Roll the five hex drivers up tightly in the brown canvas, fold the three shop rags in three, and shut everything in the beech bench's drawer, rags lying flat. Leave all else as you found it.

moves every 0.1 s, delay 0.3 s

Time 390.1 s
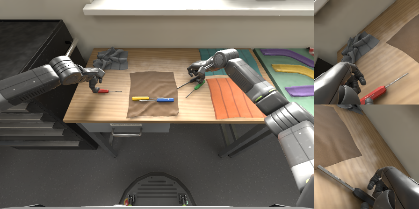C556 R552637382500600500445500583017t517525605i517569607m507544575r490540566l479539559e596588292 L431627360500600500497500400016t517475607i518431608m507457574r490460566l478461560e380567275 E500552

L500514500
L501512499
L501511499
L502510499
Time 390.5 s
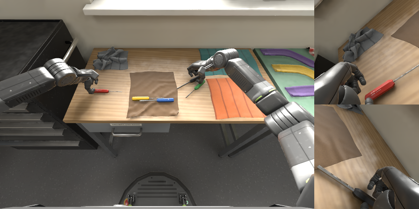C556 R552637382500600500445500583017t517525606i517569607m507544575r490540566l479539559e596588292 L425632361500600500496500400016t517475607i518431608m507457574r490460566l478461560e379569274 E500552

L501509500
Rt500500501 L501506500
L501503499
L501501499
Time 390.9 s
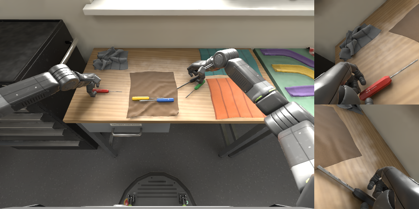C556 R552637382501600500445500583017t517525607i517569607m507544575r490540566l479539559e596588292 L425637361500600500496500400016t517475607i518431608m507457574r490460566l478461560e380571274 E500552

hold
hold
hold
R503505498
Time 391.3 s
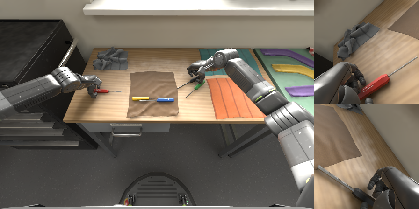C556 R552637382501600500445500583016t517525607i517569607m507544575r490540566l479539559e596588292 L425639361500600500496500400016t517475607i518431608m507457574r490460566l478461560e380571274 E500552

R503504498t501499500 L502499500
R502503498 L501500500
R502502497 L501500499
hold
Rt500499501
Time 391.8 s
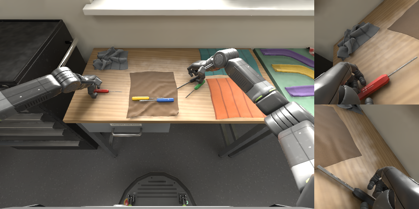C556 R552637382501600500445501583017t518525606i517569607m507544575r490540566l479539559e596588291 L425639361500600500496500400016t517475607i518431608m507457574r490460566l478461560e380571274 E500552

hold
R501502499
Rt500499500
hold
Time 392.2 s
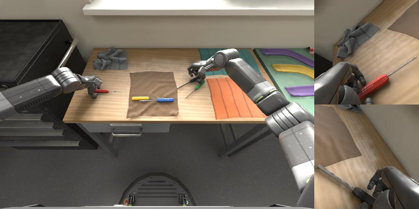C556 R552637382500600500445500583017t517524607i517569607m507544575r490540566l479539559e597588291 L425639361500600500496500400016t517475607i518431608m507457574r490460566l478461560e380571274 E500552

Rt500502500i500498500 Lt500498500i500502500
Rt500505500i500495500 Lt500495500i500505500
R501501498 Li500505500
Rt500504500i500495500 Li500505500
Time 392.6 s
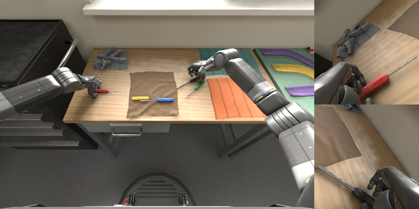C556 R552637382500600500445500583018t517524607i517569607m507544575r490540566l479539559e597588291 L425639361500600500496500400016t517475607i518431608m507457574r490460566l478461560e380571274 E500552

Ri500495501 Lt500498500i501505500
Rt500503500 Lt500498500i501505500
Rt500503500i500495500 Lt500500499i500501500
Rt500504500i501494500 L500500499t500499498i500502498m500500499l501500499
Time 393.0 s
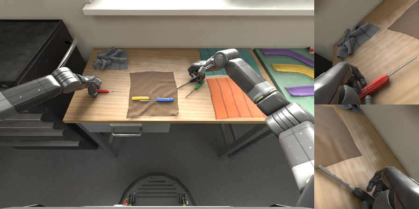C556 R552637382500600500445500583011t517528607i518563608m507544575r490540566l479539559e597588291 L425639361500600500496500400008t517471607i518437608m507457574r490460566l478461560e380571274 E500552

Rt500504500i501494500 L500501499t501496497i501505496m500500497r500500497l501500497
Rt500504500i501494500 Lt500493497i501507496
Rt500502498i500497498m500500499 L501500500m500500497r500500497l501500497
Rt501504497i501496496m500500497r500501498l500500498 L501501500t500494498i501508497m500500497r500500497l501500497
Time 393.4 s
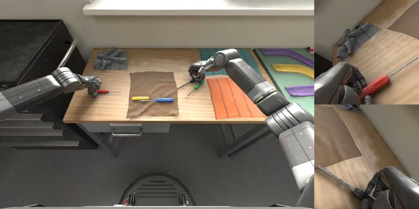C556 R552637382500600500445500583004t517532607i518557609m507544575r490540566l479539559e597588291 L425640361500600500496500400006t518470606i518439607m507457573r490460565l479461558e380571273 E500552

Rr500500497 Lm500500497
Rt500503498m500500497r500500497l501500497 L500500499m500500497r500500497l500500498
Rm500500497r500500497l501501498 Lm500500497r500499497l500500498
hold
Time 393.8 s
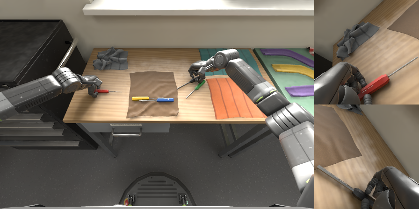C556 R552637382500600500445500583003t518533607i519557608m507544572r490540564l478539558e597589291 L425640361500600500496500400005t518468606i518439607m507457569r490460561l479461555e380572274 E500552

Lm500500497r500499498l500499498
hold
hold
R501499499 L500499499m500499499r500499499l500499499
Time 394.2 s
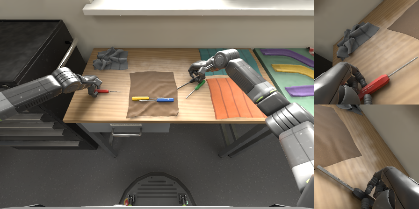C556 R552637382500600500445500583003t518533606i519557607m507544569r490540562l479540556e597589291 L425640361500600500496500400005t518468606i518439607m507457566r490459558l479461553e380572274 E500552

R501498499 L500497499
R501495499 L500494499
R501492499 L501491499m500499499r499499499l500499500
R501489499t500502499i500496500m500500499r500501499l500500499 L501490499
R500489499t500503499i500497500 L501490499
